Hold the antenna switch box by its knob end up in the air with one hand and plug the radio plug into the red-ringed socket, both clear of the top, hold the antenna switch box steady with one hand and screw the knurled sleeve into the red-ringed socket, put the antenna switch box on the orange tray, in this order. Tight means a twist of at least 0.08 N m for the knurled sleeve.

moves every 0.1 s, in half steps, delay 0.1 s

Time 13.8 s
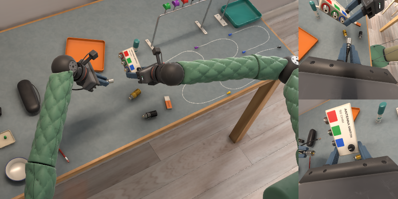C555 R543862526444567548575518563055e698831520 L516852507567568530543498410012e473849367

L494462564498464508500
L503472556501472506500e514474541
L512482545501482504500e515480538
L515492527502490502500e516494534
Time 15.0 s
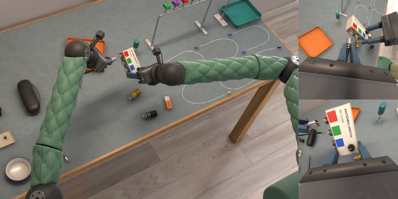C555 R543862525443567548575518564055e699831520 L518846524553571546565501424012e475841378

hold
hold
hold
hold
hold
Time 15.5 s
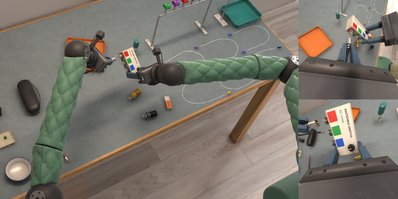C555 R543862526443567548575518564055e699831520 L518846524553571546565501424012e475841378

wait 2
L508496500
L514496501500498500500
L516498503
L511498504
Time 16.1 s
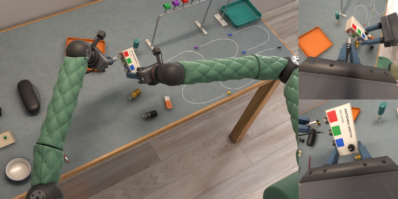C555 R543862525443567548575518564055e698831520 L519846525553571546565500424012e475841378

L509498506
L507498503
L508498502
L506498501
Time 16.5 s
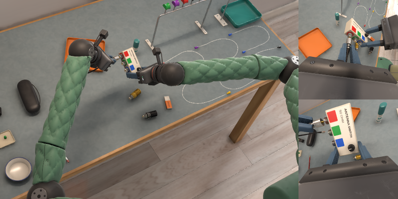C555 R543862526443567548575518564055e698831520 L521846526553571546565500424012e476841380

L506498501
L506498501
R498494498502498500500 L507498503
R497494495502496500500 L507498503502500498500
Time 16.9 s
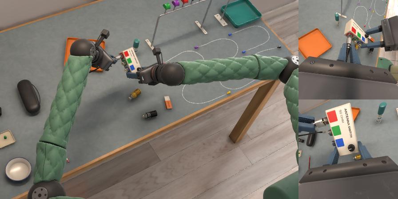C555 R543862526443567548575518564055e699831520 L522846527553571546565501424012e477841380

L508498502
R495494493502494498500 L508498502
L509498504
R494494491504492499500 L509498504
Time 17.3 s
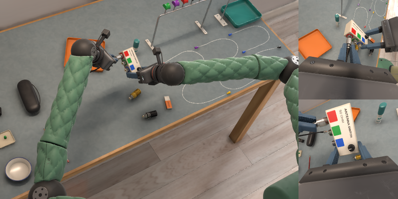C555 R543862526443567548575518564055e699831520 L523847528553571547566501425012e477841381

L511500504
R492494490504490499500
hold
hold
